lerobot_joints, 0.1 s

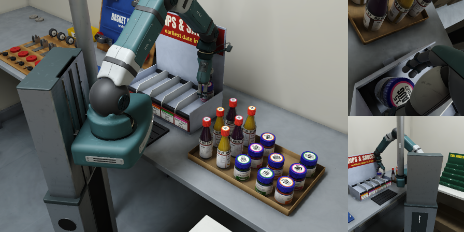R joints -63 45 89 58 167, 306 477 145, 6 43 -90, -23 -87 -43, 72, tips 15 3 124, 24 90 125, 6 90 125. Torso joints 742. Base. Camera 390 -868 963, -14 80 -58, 99 15 -3
{"j1.pos": -63.5, "j2.pos": 44.8, "j3.pos": 88.9, "j4.pos": 58.1, "j5.pos": 166.9, "grip.pos": 75, "thumb_x.pos": 15.2, "thumb_y.pos": 3.4, "thumb_z.pos": 124.1, "index_x.pos": 23.8, "index_y.pos": 89.6, "index_z.pos": 124.9, "middle_x.pos": 6.1, "middle_y.pos": 90.4, "middle_z.pos": 125.0, "t1.pos": 741.7, "forward.pos": 0.0, "left.pos": 0.0, "turn_left.pos": 0.0}

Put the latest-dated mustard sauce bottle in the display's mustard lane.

{"j1.pos": -63.5, "j2.pos": 44.7, "j3.pos": 88.9, "j4.pos": 58.1, "j5.pos": 166.9, "grip.pos": 78, "thumb_x.pos": 15.2, "thumb_y.pos": 1.9, "thumb_z.pos": 124.0, "index_x.pos": 23.7, "index_y.pos": 90.4, "index_z.pos": 124.8, "middle_x.pos": 6.1, "middle_y.pos": 91.5, "middle_z.pos": 125.0, "t1.pos": 741.7, "forward.pos": 0.0, "left.pos": 0.0, "turn_left.pos": 0.0}
